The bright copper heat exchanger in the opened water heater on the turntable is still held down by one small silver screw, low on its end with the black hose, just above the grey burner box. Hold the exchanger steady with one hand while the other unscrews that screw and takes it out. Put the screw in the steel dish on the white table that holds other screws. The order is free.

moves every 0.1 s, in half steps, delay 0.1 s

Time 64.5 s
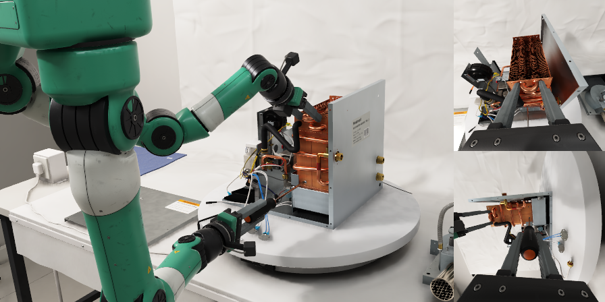C518 R514630536562500579486598511027e457619431 L547587570550557564579500438041e463576518

R505500509404500378500
R505500507404500378500
R505500507403500380500
R505500507403500380500
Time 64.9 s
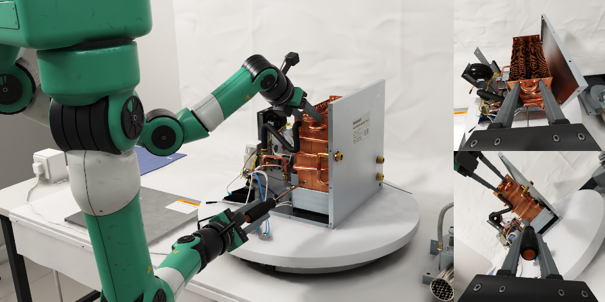C518 R514630536562499579555572458027e457619431 L547587570550558564579500438041e463576518

R505500507403500380500
R505502507404500378500
R505502507404500378500
R505502507404500378500
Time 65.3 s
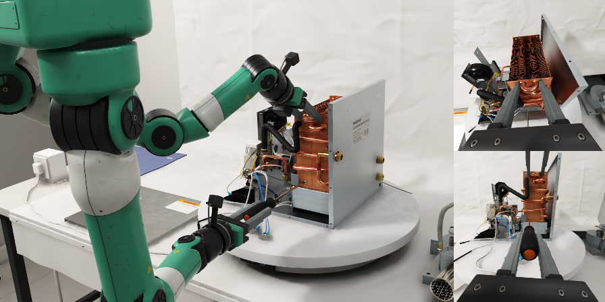C518 R514630536562499579579498438027e457619431 L547587570550558564579500438041e463576518

R505502507403502380500
R505502507403502380500
R507502507403502380500
R507500507409502385500
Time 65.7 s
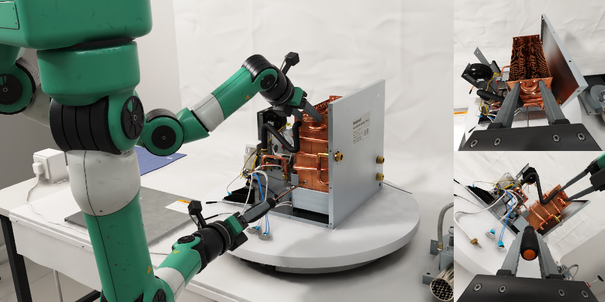C518 R513630537561499579551424459027e457619431 L547587570550558564579500438041e463576518

R507500505431502416500 L500500502500500500500
R507500507460502450500
hold
hold
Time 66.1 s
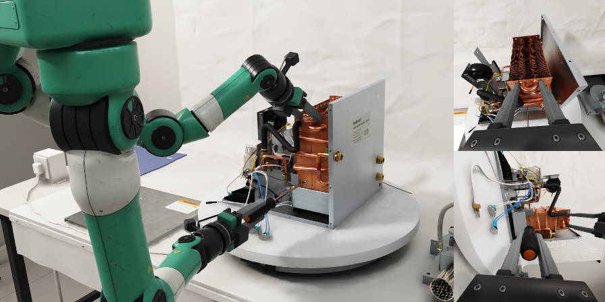C518 R514630537561500579512401490027e457619431 L547587570551557564579500438041e463576518

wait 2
R500498500
R497498494502500502500
R495500493526500534500
R495500493555500570500
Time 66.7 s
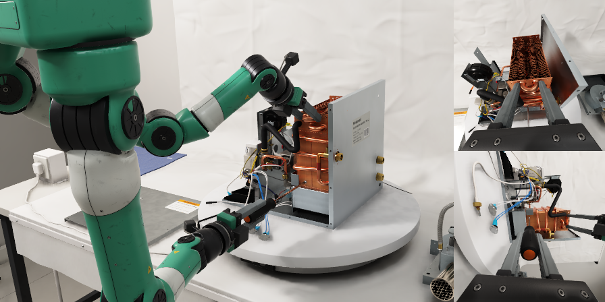C518 R514630536562500579511401491027e457619431 L547587570551558564579500438041e462576518

R496500497577500599500
R500498500588500613500
R500498500591500615500
R500500500593500618500
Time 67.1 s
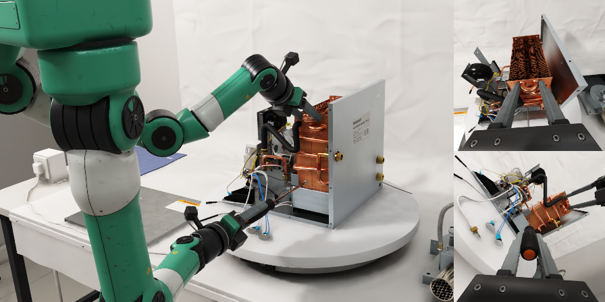C518 R513630536562500579551424460027e457620430 L547587570551558564579500438041e462576518

R500500500593500618500
R500500500593500618500
R502498502591500615500
R502498502591500615500
